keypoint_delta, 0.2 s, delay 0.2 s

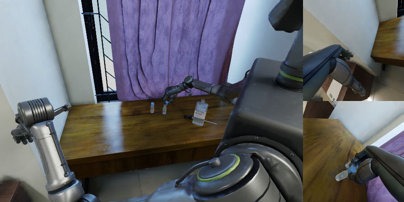R 155 771 1177, -26 96 14, -95 -23 -19, 16, tips 19 39 147, 29 74 149, 7 73 149, -12 51 67, -26 50 61. L -402 526 476, 0 100 0, 84 0 -54, 114, tips 18 13 147, 25 -124 148, 5 -124 149, -15 -125 145, -33 -123 122. Camera 1638, 2 54 84, 100 -4 0

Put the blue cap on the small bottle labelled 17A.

R495503502487497497515503503t501514496i499493498m500493497r500500500l501499501 L500500500500500500500500500
